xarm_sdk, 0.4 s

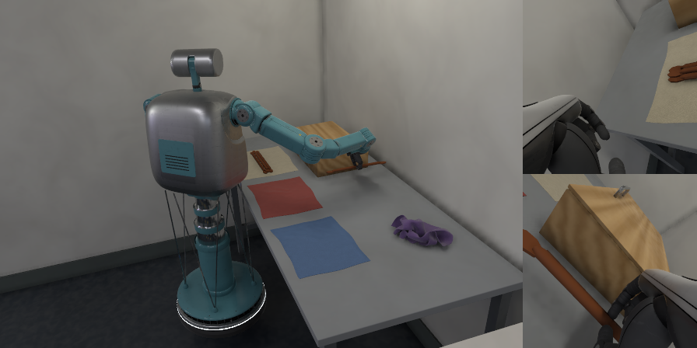R 391 -611 54, 7 -9 -99, 79 61 0, 4, tips 18 33 107, 18 59 108, 6 45 64. L 389 182 113, 0 0 -100, -100 -7 0, 17, tips 17 -24 106, 17 -69 107, 7 -43 74. Base. Camera -1410 -1079 963, 79 43 -44, 44 -89 -8
right.set_servo_cartesian([391.2, -610.9, 54.3, 179.9, 6.8, 127.5])
right.set_gripper_position(38)
right.move_thumb(17.6, 32.7, 106.5)
right.move_index(18.1, 59.2, 107.9)
right.move_middle(6.3, 44.7, 64.3)
left.set_servo_cartesian([388.9, 181.8, 113.2, -179.9, -0.2, -86.2])
left.set_gripper_position(148)
left.move_thumb(17.4, -24.4, 106.2)
left.move_index(17.5, -69.1, 107.4)
left.move_middle(6.6, -43.2, 73.9)
base.move(0.0, 0.0, 0.0)

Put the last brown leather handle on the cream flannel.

right.set_servo_cartesian([391.7, -611.0, 54.9, 179.8, 6.7, 127.5])
right.set_gripper_position(0)
right.move_thumb(17.9, 34.3, 105.0)
right.move_index(18.3, 55.5, 106.3)
right.move_middle(6.3, 44.8, 64.2)
left.set_servo_cartesian([389.0, 181.9, 113.0, -179.9, -0.2, -86.2])
left.set_gripper_position(146)
left.move_thumb(17.3, -24.4, 106.2)
left.move_index(17.4, -69.2, 107.3)
left.move_middle(6.7, -43.2, 74.0)
base.move(0.0, 2.5, -0.4)
